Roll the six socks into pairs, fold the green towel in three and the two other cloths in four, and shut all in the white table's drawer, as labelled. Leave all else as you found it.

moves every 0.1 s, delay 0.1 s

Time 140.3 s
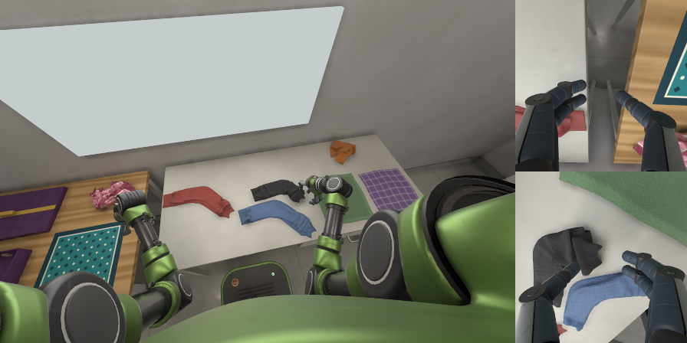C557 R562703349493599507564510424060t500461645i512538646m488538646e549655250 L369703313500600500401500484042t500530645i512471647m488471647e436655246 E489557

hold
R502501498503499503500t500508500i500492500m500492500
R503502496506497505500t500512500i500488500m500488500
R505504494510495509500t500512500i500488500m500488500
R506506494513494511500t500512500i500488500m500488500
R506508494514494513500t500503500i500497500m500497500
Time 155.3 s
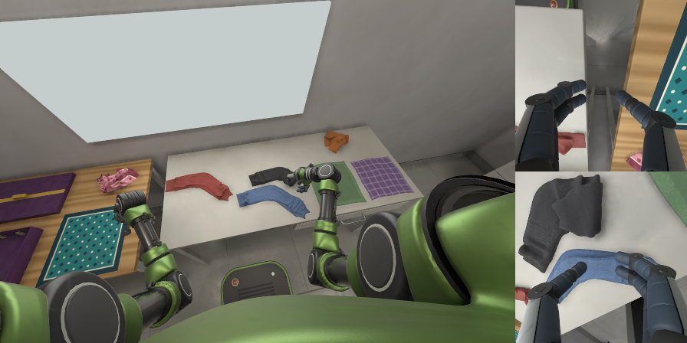C556 R548701364483598511584520449040t500471645i512528646m488528646e553655267 L369702315500600501401500484042t500530645i512471647m488471647e436655250 E489557

hold
hold
hold
hold
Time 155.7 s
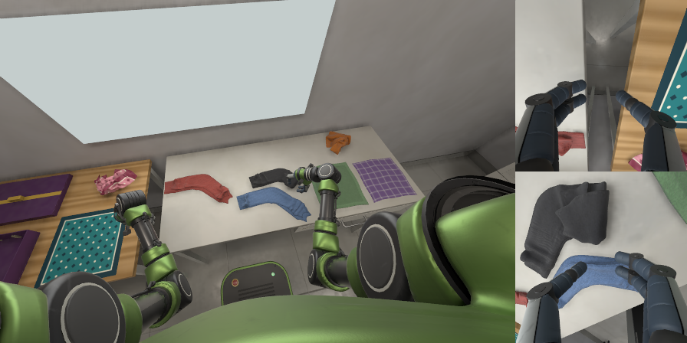C557 R548702361483598510584520449040t500471645i512528646m488528646e553655261 L369703312500600500401500484042t500530645i512471647m488471647e437654244 E489557

hold
hold
hold
hold
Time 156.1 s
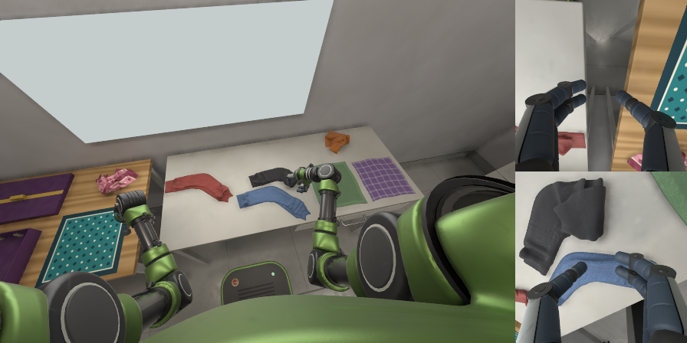C557 R548702362483598510584520449040t500471645i512528646m488528646e553655263 L369703313500600500401500484042t500530645i512471647m488471647e436654246 E489557

hold
hold
R503500492499501499500t500505500i500496500m500495500
R506502485499502498500
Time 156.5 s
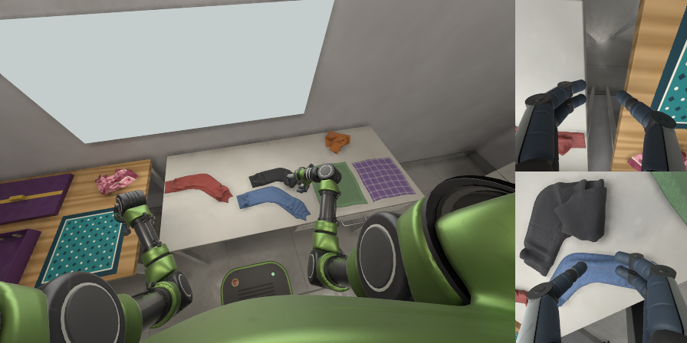C557 R548702361483598511584520449040t500471645i512528646m488528646e553655262 L369703313500600500401500484042t500530645i512471647m488471647e436655246 E489557

R510504475498503496500t500505500
R513505468497504495500t500501500i500500501m500499500
R515506464496505494500t500506498i500496499m500496499
R515506463496505494500t500501500i500498500m500499500
